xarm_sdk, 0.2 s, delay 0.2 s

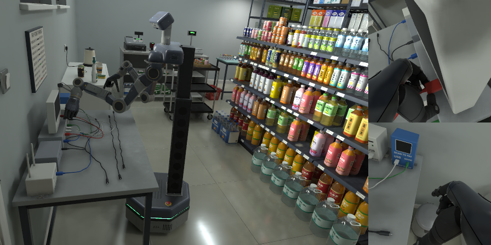R 441 -272 157, 0 34 -94, 100 1 0, 72, tips 15 -12 123, 15 106 124, 6 44 74, -10 40 66, -21 40 59. L 609 249 100, 35 7 -94, 26 -97 2, 1, tips 19 -33 105, 19 -51 107, 6 -46 69, -10 -40 61, -21 -40 55. Base. Camera 7 1782 752, -8 -93 -37, -99 4 10
right.set_servo_cartesian([441.1, -271.6, 157.4, 179.8, -19.9, 90.7])
right.set_gripper_position(640)
right.move_thumb(15.0, -12.4, 122.9)
right.move_index(15.4, 105.6, 123.7)
right.move_middle(6.3, 44.1, 73.8)
right.move_ring(-9.7, 40.0, 66.1)
right.move_little(-21.4, 39.5, 59.2)
left.set_servo_cartesian([608.6, 249.0, 99.5, 178.7, -20.6, 15.2])
left.set_gripper_position(10)
left.move_thumb(18.8, -32.7, 104.9)
left.move_index(19.4, -51.5, 106.8)
left.move_middle(6.4, -46.1, 69.2)
left.move_ring(-10.0, -40.0, 61.2)
left.move_little(-20.8, -39.7, 55.1)
base.move(0.0, 0.0, 0.0)

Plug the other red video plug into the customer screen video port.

right.set_servo_cartesian([441.1, -271.1, 157.7, 179.8, -19.9, 90.6])
right.set_gripper_position(638)
right.move_thumb(14.9, -12.1, 123.7)
right.move_index(15.2, 105.3, 124.2)
right.move_middle(6.3, 44.1, 73.9)
right.move_ring(-9.8, 39.9, 66.1)
right.move_little(-21.2, 39.4, 58.6)
left.set_servo_cartesian([609.1, 251.7, 102.1, 178.9, -20.9, 15.5])
left.set_gripper_position(0)
left.move_thumb(20.1, -53.6, 94.5)
left.move_index(23.5, -34.5, 94.7)
left.move_middle(6.3, -46.7, 65.6)
left.move_ring(-10.0, -41.0, 58.2)
left.move_little(-20.8, -39.7, 53.1)
base.move(0.1, 0.0, 0.0)
